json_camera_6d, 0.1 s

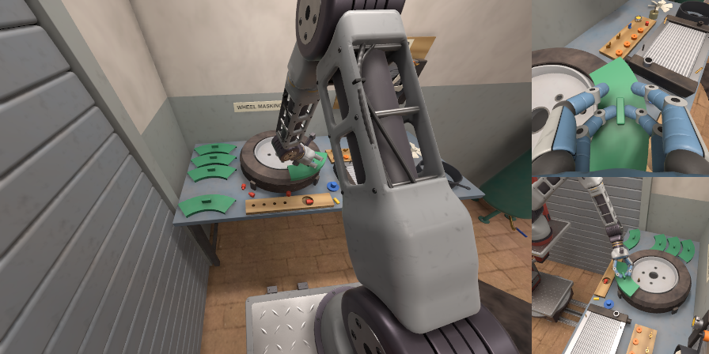R 211 -83 800, 58 8 81, 66 54 -52, 30, tips 18 -23 147, 18 23 147, -18 11 144, -18 -11 144. Base. Camera 681, 0 -69 -72
{"arm": {"position": [0.211, -0.083, 0.800], "rotation": [0.479, -0.838, -0.260, 0.660, 0.540, -0.523], "gripper": 0.030, "thumb": [0.018, -0.023, 0.147], "index": [0.018, 0.023, 0.147], "middle": [-0.018, 0.011, 0.144], "ring": [-0.018, -0.011, 0.144]}, "base": [0.000, 0.000, 0.000]}

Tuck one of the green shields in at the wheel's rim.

{"arm": {"position": [0.206, -0.078, 0.809], "rotation": [0.480, -0.838, -0.259, 0.661, 0.540, -0.521], "gripper": 0.030, "thumb": [0.018, -0.023, 0.147], "index": [0.018, 0.023, 0.147], "middle": [-0.018, -0.013, 0.131], "ring": [-0.018, 0.012, 0.130]}, "base": [0.000, 0.000, 0.000]}
